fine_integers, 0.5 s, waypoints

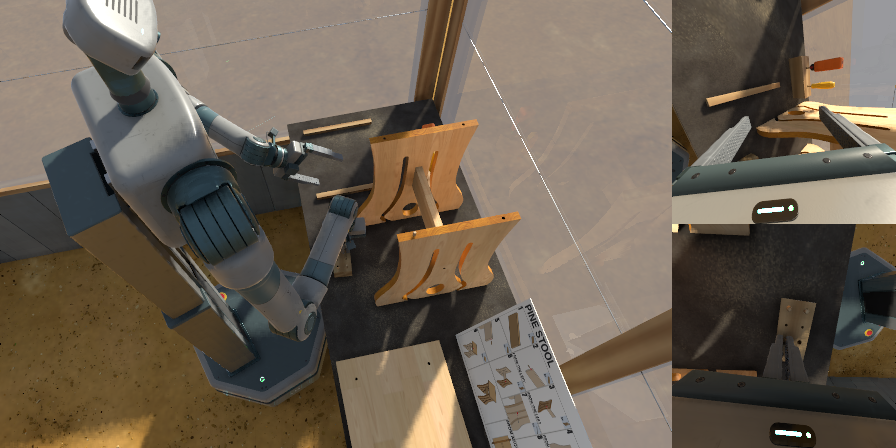R 386 -98 759, 0 0 -100, -89 45 0, 6. L 450 112 913, 74 -27 -61, 58 -21 79, 128. Base. Camera 79 -661 2099, 22 43 -88, 85 -52 -5
38597,-9797,75902,16433,-26767,-52,614,44994,11197,91301,19004,13280,6537,12780,0,0,0

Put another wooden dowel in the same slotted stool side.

44333,-14880,92332,19170,-30216,2991,14,44981,11171,91307,19014,13283,6538,12780,-2,-3,4
